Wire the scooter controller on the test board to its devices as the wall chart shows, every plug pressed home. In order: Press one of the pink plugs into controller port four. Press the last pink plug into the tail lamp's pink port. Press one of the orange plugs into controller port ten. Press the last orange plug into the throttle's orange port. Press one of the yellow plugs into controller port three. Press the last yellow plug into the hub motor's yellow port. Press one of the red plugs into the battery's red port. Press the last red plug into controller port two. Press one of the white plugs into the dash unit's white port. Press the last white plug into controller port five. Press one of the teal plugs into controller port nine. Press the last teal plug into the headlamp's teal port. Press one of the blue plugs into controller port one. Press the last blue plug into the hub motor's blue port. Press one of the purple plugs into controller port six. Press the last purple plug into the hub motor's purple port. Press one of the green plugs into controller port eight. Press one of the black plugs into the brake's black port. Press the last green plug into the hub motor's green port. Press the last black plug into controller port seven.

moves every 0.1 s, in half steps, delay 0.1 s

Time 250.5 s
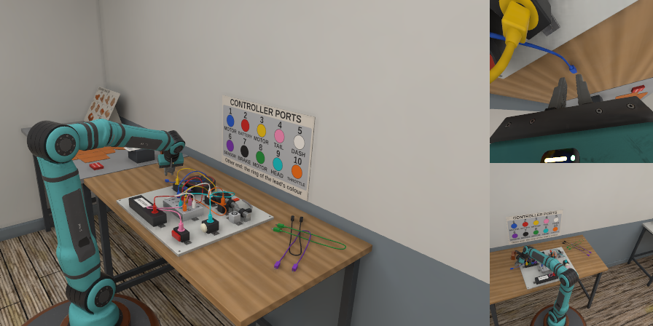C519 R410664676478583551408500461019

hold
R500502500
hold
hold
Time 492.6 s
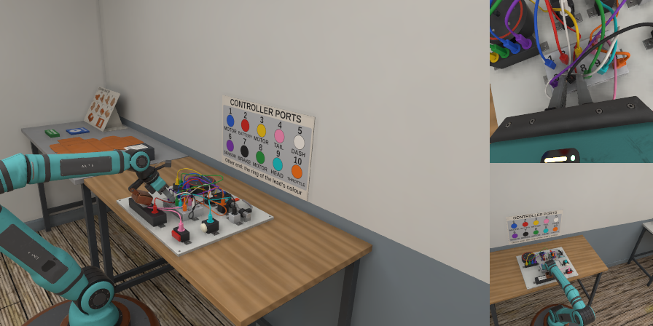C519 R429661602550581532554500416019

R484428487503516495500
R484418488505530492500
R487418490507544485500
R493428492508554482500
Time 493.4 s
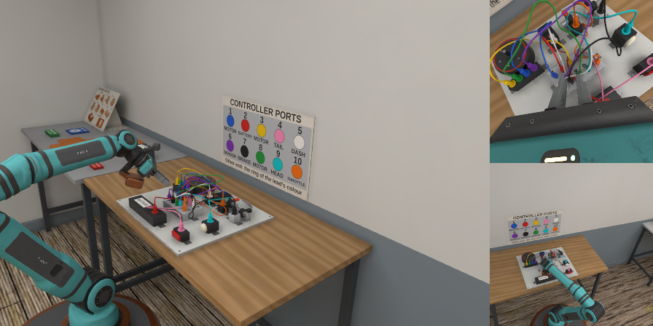C519 R426642598567573514521499402019

R497452494498588464500
R498470490494588464500
R503496486493580469500
R510518481492564475500
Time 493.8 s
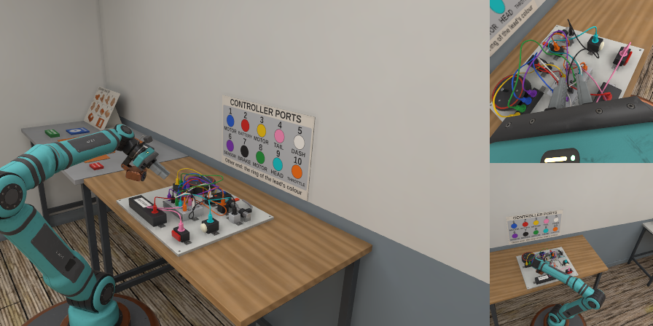C519 R426635597578560483479500402019

R520532478492542484500
R525536478494526492500
R521530480
R516520487
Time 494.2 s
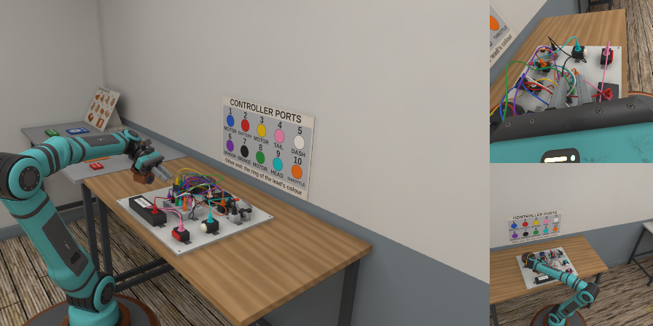C519 R428638595576550459453500412019

hold
hold
hold
hold
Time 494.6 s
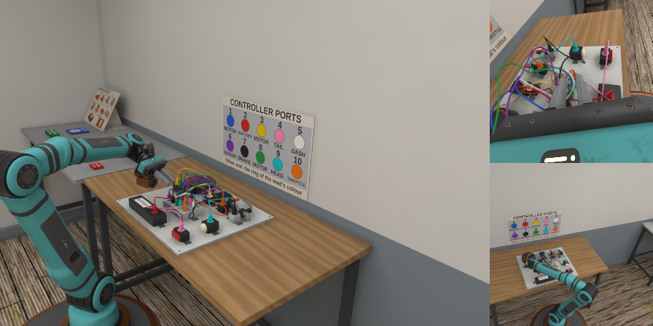C519 R430641593575550457450500413019

hold
hold
hold
R498498497
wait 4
R497498499500500500531
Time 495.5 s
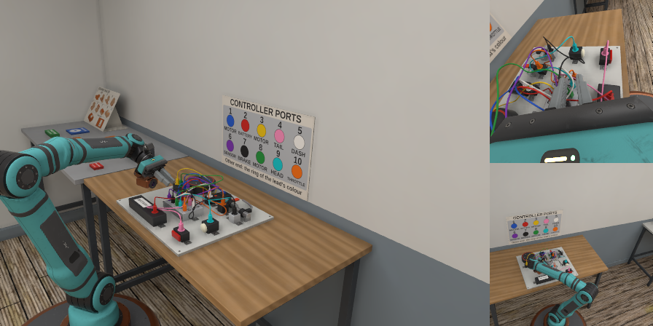C519 R430641593575550457450500413019

hold
hold
hold
hold
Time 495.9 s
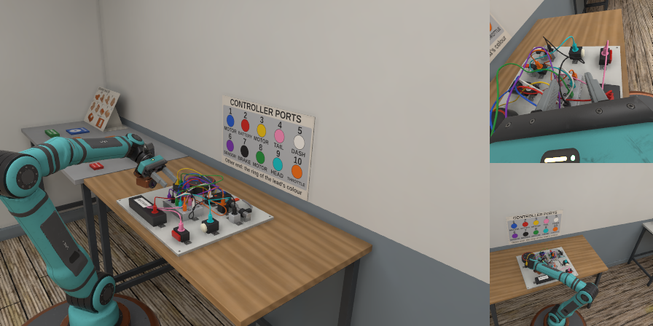C519 R430641593575550457450500413050

hold
R500486500
R499470498
R497440499502500503500
R495412499505500509500
R490384499511500519500
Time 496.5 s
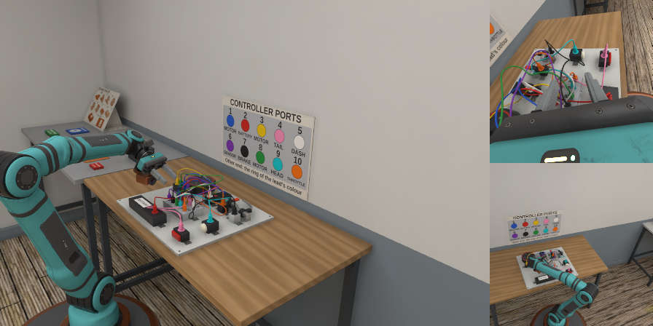C519 R430636593575551457450500413050

R486368499515500526500
R483362498521500532500
R481366499522500534500
R485388497517500530500
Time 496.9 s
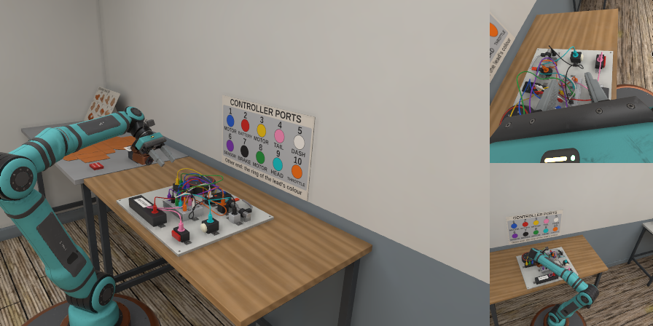C519 R428615593565566463450500413050

R487416498513500523500
R492448498508500514500
hold
R497488499
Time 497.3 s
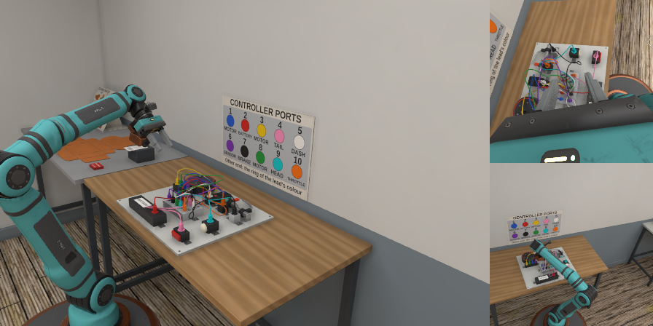C519 R427604593558574467450500413050

hold
hold
hold
hold
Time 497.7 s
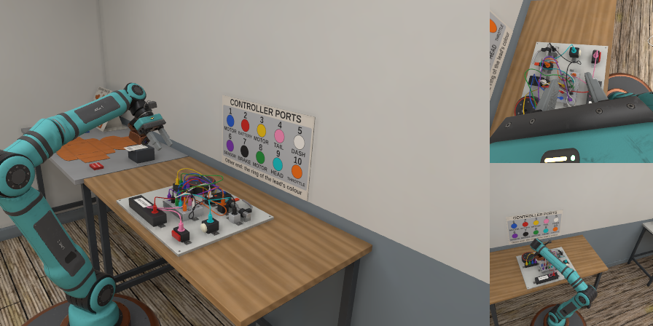C519 R426604593558574467450500413050

hold
hold
hold
hold
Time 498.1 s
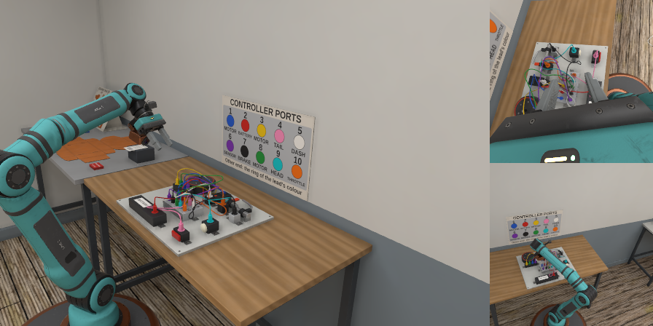C519 R426604593558574467450500413050

done
